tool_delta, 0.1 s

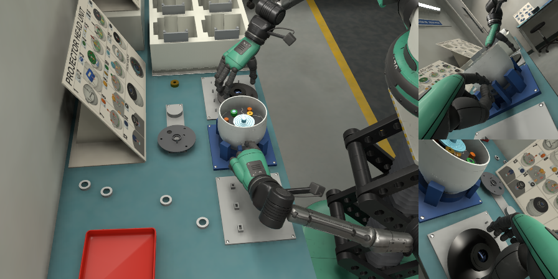R 88 824 1038, 0 100 0, -81 0 -59, 87, tips 15 -3 125, 22 98 126, 4 100 125, -12 96 122, -27 94 107. L 94 831 730, -15 84 52, 22 54 -81, 0, tips 33 -78 94, 29 -110 121, 5 -40 64, -10 -37 59, -22 -37 54. Base. Camera 1672, 0 71 71, 100 0 0

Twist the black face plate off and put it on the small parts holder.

R504504463500500500509t501490499i499507499m500506500r500511500l500509496 L501500510495500500500t500500500i500504501m500500501r500500500l500500500
